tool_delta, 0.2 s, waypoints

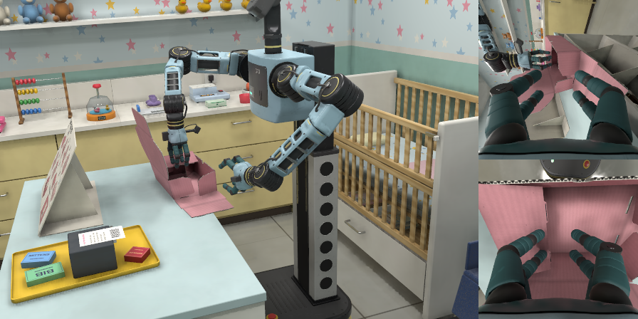R -253 578 1700, 0 100 3, 40 2 -92, 38, tips 19 -27 132, 19 26 131, -19 26 131, -19 -27 132. L -64 553 1472, -54 24 80, 14 97 -20, 47, tips 18 32 131, 19 -32 131, -19 -32 131, -19 32 131. Base. Camera 1481, -2 32 95, 100 5 0

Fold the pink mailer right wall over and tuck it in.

R500497505500499500503t500497501i500501500m500501501r500495501 L493479511476500504492t500495500i500505500m500505500r500495500 B500500500
